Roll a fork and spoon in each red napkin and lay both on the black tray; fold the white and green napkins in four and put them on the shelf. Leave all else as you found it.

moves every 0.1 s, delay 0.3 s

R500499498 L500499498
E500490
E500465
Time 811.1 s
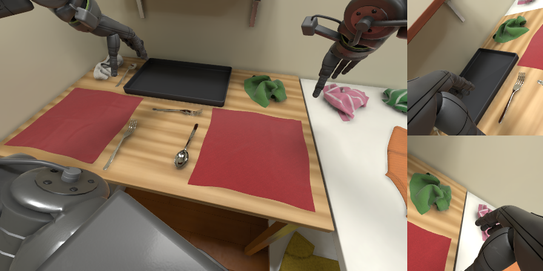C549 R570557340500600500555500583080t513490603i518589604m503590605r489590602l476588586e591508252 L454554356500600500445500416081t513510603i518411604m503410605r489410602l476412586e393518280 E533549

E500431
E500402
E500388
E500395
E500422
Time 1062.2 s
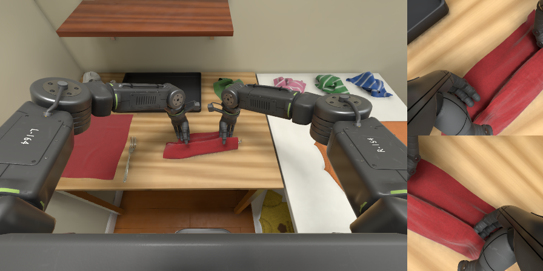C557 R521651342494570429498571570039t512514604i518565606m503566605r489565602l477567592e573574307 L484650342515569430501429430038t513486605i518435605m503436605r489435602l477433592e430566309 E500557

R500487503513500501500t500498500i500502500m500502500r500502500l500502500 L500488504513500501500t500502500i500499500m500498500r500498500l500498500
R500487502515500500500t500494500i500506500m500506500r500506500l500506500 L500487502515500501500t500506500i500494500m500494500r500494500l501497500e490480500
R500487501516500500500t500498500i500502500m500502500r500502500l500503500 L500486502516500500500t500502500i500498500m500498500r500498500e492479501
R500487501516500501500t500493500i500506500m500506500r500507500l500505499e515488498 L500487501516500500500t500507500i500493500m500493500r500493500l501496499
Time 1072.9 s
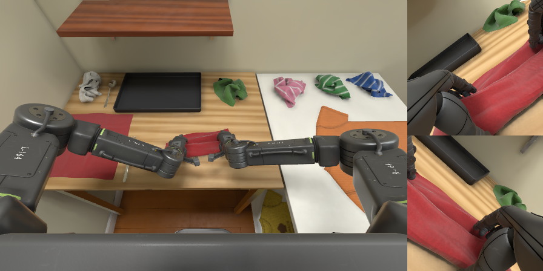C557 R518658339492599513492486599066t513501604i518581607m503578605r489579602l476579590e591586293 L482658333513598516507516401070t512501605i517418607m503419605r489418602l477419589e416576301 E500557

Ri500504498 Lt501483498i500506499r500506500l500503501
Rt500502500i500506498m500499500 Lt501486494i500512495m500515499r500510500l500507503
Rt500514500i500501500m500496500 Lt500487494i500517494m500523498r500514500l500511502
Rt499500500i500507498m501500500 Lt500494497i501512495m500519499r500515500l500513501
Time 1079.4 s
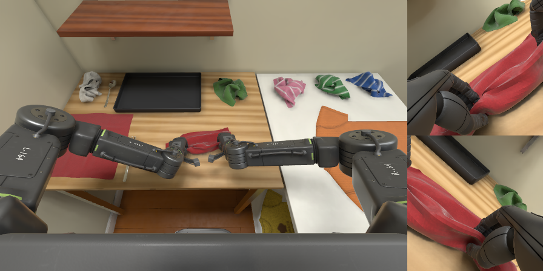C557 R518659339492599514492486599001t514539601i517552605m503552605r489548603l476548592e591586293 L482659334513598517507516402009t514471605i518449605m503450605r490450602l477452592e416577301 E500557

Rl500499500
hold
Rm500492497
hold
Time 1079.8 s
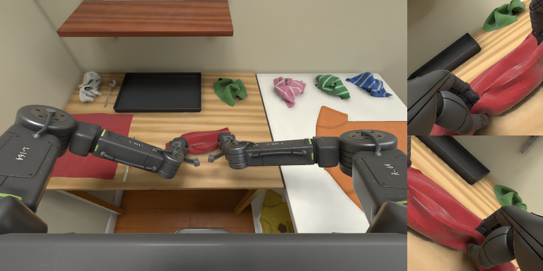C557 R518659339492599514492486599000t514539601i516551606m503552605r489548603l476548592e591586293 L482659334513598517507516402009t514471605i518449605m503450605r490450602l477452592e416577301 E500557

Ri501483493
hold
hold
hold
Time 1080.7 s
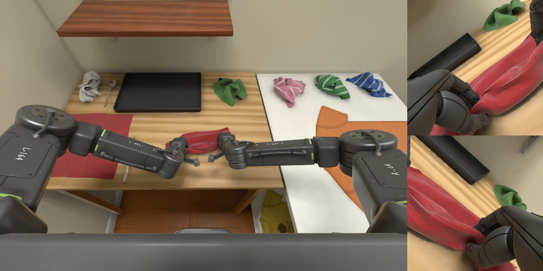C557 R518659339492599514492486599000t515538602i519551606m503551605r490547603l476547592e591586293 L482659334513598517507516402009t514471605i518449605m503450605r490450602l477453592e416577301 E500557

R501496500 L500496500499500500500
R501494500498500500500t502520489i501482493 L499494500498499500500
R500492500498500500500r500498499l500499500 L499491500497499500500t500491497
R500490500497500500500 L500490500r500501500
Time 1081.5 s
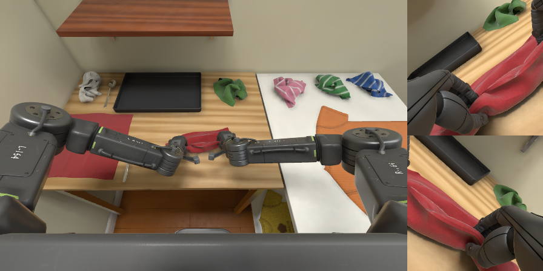C557 R519656339492599510491489599000t515538602i520551606m504550605r489546603l477546592e592584294 L482656334513598514507513401006t514470604i518451605m503451604r490451602l477452592e415574302 E500557

R500489505493501500500t501517492i498484494m500494497 L500489507493501500500t500487495i500507497r500502499
R500489505493501499500t500514494i498486495m500495498 L500489507493501499500t500486495i500508497m500502499
R500490505494501499500r500497499l500499500 L500489506493501499500t500485494i500509497l500502499
R500491504495501499500e497489507 L500491505494501499500t500484494
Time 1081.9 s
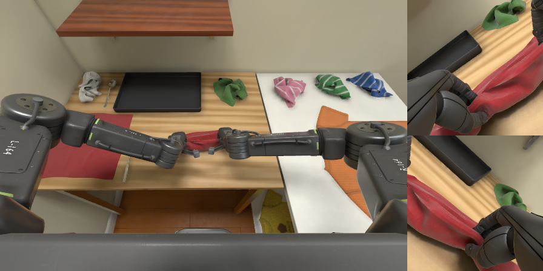C557 R519653339492600505492494599000t515538602i519551606m504550605r489546603l477546592e592581295 L482653335513599508507507400005t514468604i517450605m503452604r490452602l477452592e415570303 E500557

R500494502496500500500t500507497i498490496m500496498e498491505 L500493504496500500500t500483493i500510497m500502499
L500496502498500500500t500482492
Lt500481492i499511496
R500499499i500490497 Lt501480491i499512495m501503499
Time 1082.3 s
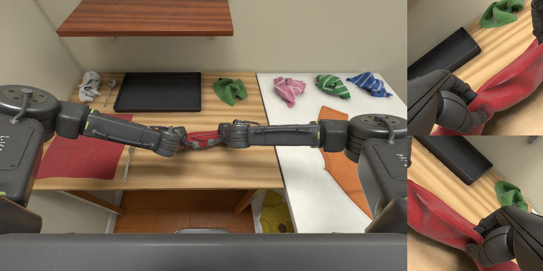C557 R519649341493600498493502600000t514538602i519551606m504550605r489545603l477545592e591578297 L482649338514599499505498400003t515467604i518450605m503453604r490453601l476453592e414565304 E500557

Rm500497499 Lt501479490i499513495l501502500
Lt501478490m500504499r500502500
Lt498502500i501500500m500503501r500504501l501505500
Lt498498500i500502500m500499501l500503500
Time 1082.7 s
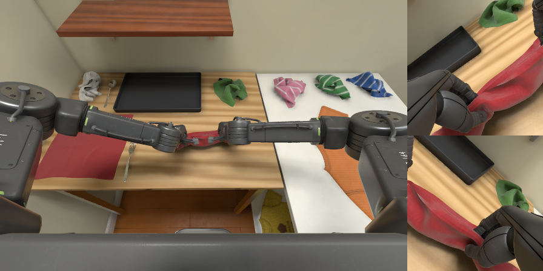C557 R519649342493600495493504600001t514537603i518550606m503549605r489544603l477545592e591577298 L482649338514599497505497400003t515467604i517450605m504453604r490452602l476453592e414564304 E500557

Lt499486495i500508498m500502499l501500500
Lt502474489i499514495m500505497l500499500
Lt503470485i499516493m500507497r500503499
Lr501506497
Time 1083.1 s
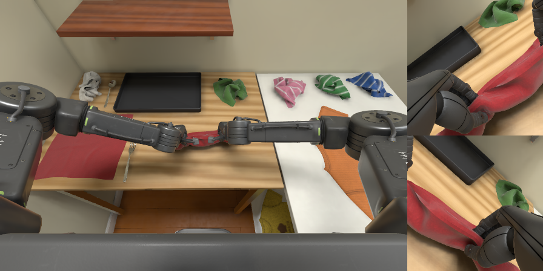C557 R519649342493600496493504600001t514536603i518550606m503549605r489544603l477545592e591577298 L482649338514599497505497400005t514469605i518451606m504453605r489454603l476457592e414564304 E500557

Lt502471485i499516493r501507497
hold
Li499516493r501506497l501501500
R500497501499501500500 L499497501498500500500
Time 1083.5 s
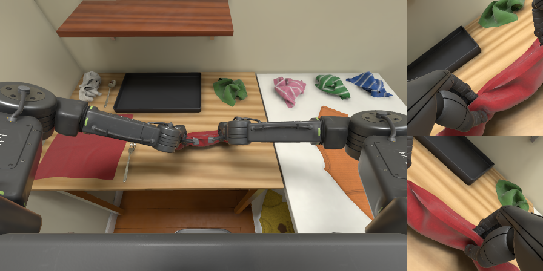C557 R519649342493600496493504600001t514536603i518550606m503549605r489544603l477545592e591577298 L482649338514599497505497400003t514468605i518451605m503454605r489454603l476455592e414564304 E500557

R501493503497501500500 L499493504496500500500t502470485
R500488506495501499500 L499488507494500499500i501516493r500505498
R500484507493501499500 L500485510493500499500
R500481509491501499500 L500482512492500499500t502470484m501507497
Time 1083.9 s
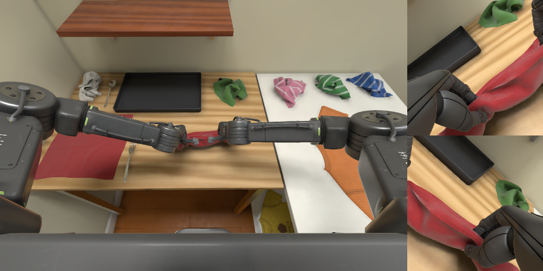C557 R519649342493600495493505600001t514536603i518550606m503549605r489544603l477545592e591576298 L482649338514599496505495400002t514467605i516452605m503454605r490454603l477456592e414563304 E500557

R501480510490501499500 L500481513490500500500e506478506
R500480510490501499500 L500480513490500500500r501506497e507477506
R500481510491501499500 L500481513490501499500
R500482509491501500500 L500482512491501499500
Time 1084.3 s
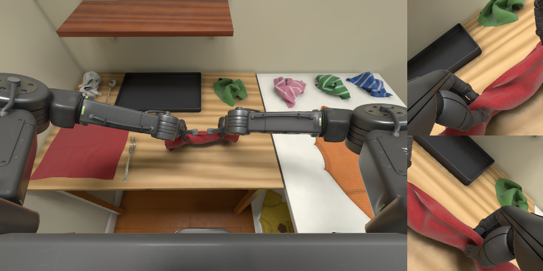C557 R519643345494599486494513599001t514536603i518550606m503549605r489544603l477545592e590572301 L482644342514598487505486401002t516468605i519452605m503454605r489454603l477456592e414558305 E500557

R500483510492500500500 L500483512492501499500
R500484510492500500500 L500484512492500500500
R500484510492501499500e491488507 L500484513492500500500
R501485510492501499500e489489508 L500485513492500500500
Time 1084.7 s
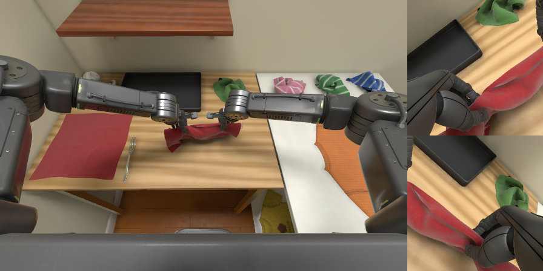C557 R519637348494597475496525597001t514536603i518550606m503549605r489544603l477545592e588567303 L482637346515596475503475403002t516468605i520452605m504454605r489454603l477456592e416551306 E500557

R500486510492501499500 L500486512492501500500r501506498
R500488508493501500500 L500488510493501500500
R500489507494501500500 L500490508495500500500
L500493505497500500500
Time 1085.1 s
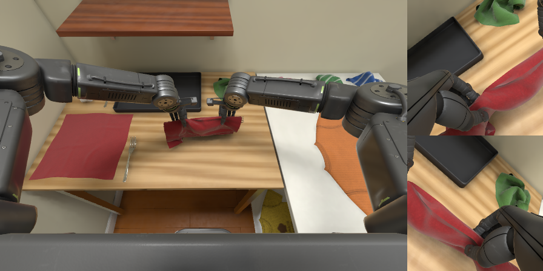C557 R519632351495594467496533594001t514536603i518550606m503549605r489544603l477545592e586564305 L482633350515593467503466406002t516468605i520452605m504454605r489453603l477456592e418549307 E500557

R500496501
L500498499
hold
hold
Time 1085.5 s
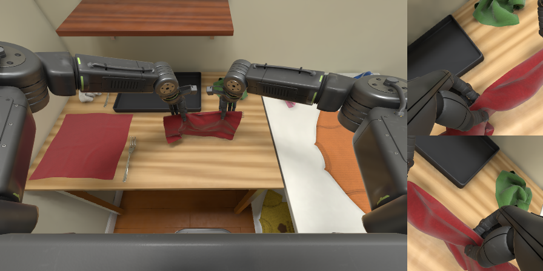C557 R519628354494591459497540591001t514536603i518550606m503549605r489544603l477545592e583562306 L482629353515591460502459409002t516468605i520452605m504454605r489453603l477456592e420548308 E500557

hold
hold
hold
hold
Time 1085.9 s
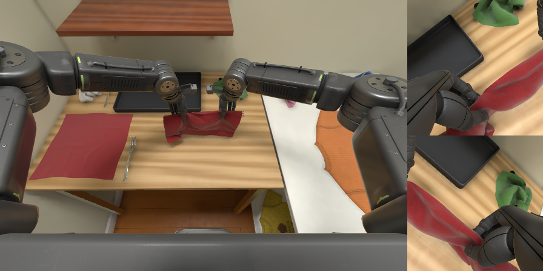C557 R519628354494591460497540591001t514536603i518550606m503549605r489544603l477545592e583562306 L482629353514590460502459409002t516468605i520452605m504454605r489453603l477456592e420548308 E500557

hold
hold
hold
hold
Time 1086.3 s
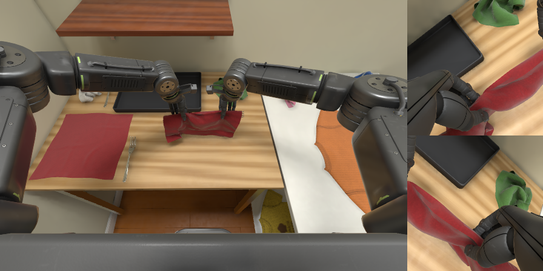C557 R519628354494591460497540591001t514536603i518550606m503549605r489544603l477545592e583562306 L482629353514590460502459409002t516468605i520452605m504454605r489453603l477456592e420548308 E500557

hold
hold
hold
hold
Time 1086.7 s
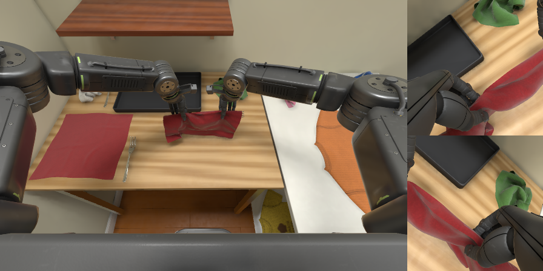C557 R519628354494591460497540591001t514536603i518550606m503549605r489544603l477545592e583562306 L482629353514590460502459409002t516468605i520452605m504454605r489453603l477456592e420548308 E500557

hold
hold
hold
B503505500
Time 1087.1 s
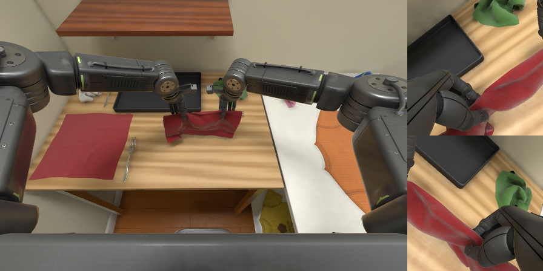C557 R519628354494591460498540591001t514536603i518550606m503549605r489544603l477545592e583562306 L482629353514590460502459409002t516468605i520452605m504454605r489453603l477456592e420548308 E500557

B508515500
L498499500500499499500 B515527499
B522538499
L494501502 B527547499
B530553499
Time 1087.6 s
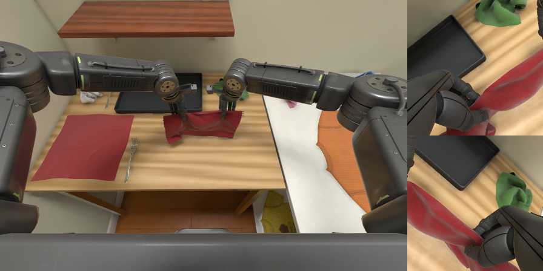C557 R518628355494591460497540592001t514536603i518550606m503549605r489544603l477545592e582562307 L481628354514591460502460409002t516468605i520452605m504454605r489453603l477456592e419548308 E500557

B532557499
L502498497500500500500 B532558499
B531555499
B529550499
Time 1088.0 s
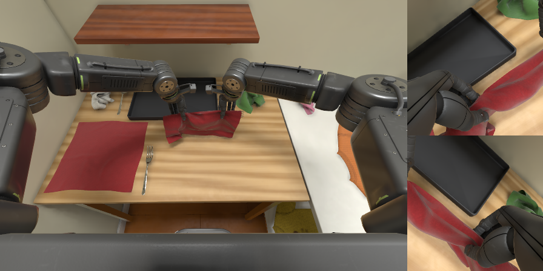C557 R519628354495591460497540591001t514536603i518550606m503549605r489544603l477545592e583562306 L482629353515590460502459409002t516468605i520452605m504454605r489454603l477456592e420548308 E500557

B525544500
B520535500
L502498498 B513524500
B507512499
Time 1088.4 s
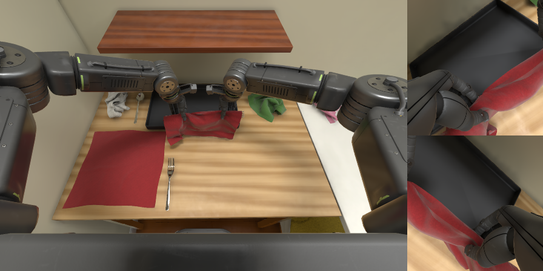C557 R519628354495591460498540591001t514536603i518550606m503549605r489544603l477545592e584562306 L483629353515590460502459409002t516468605i520452605m504454605r489454603l477456592e421548307 E500557

hold
hold
hold
hold
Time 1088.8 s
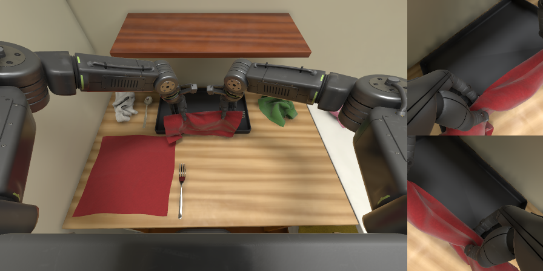C557 R520628353495591460498540591001t514536603i518550606m503549605r489544603l477545592e585562305 L483628353515590460502459409002t516468605i520452605m504454605r489454603l477456592e421548307 E500557

hold
hold
hold
hold
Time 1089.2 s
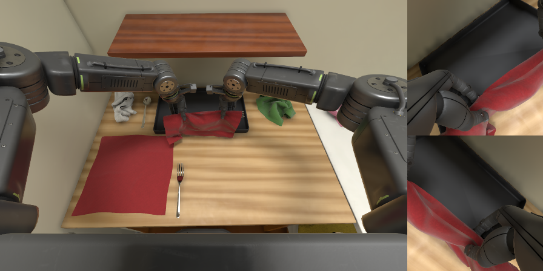C557 R519628354494591460497540591001t514536603i518550606m503549605r489544603l477545592e583562306 L482629353515590460502459409002t516468605i520452605m504454605r489454603l477456592e419548308 E500557

hold
hold
hold
hold
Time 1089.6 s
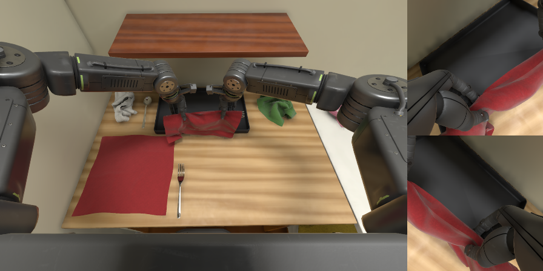C557 R519628354494591460497540592001t514536603i518550606m503549605r489544603l477545592e583562306 L482628353515590460502459409002t516468605i520452605m504454605r489454603l477456592e419548308 E500557

Re499502501 Le501503500
R500498498
Re500507501 L500498498e499507499
Re500509501 Le498508499
